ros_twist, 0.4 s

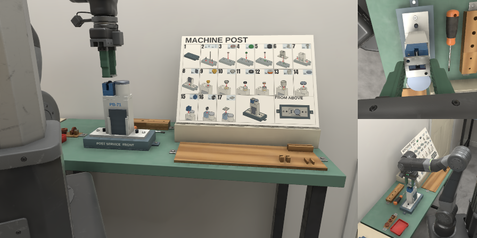R 286 -216 221, 0 0 -100, 85 -53 0, 36. Camera -490 -96 303, 88 -39 -28, -40 -91 -1

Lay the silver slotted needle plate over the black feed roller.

twist: {linear: {x: 0.002, y: 0.003, z: -0.023}, angular: {x: -0.02, y: 0.01, z: 0.00}}
gripper: {position: 0.026}
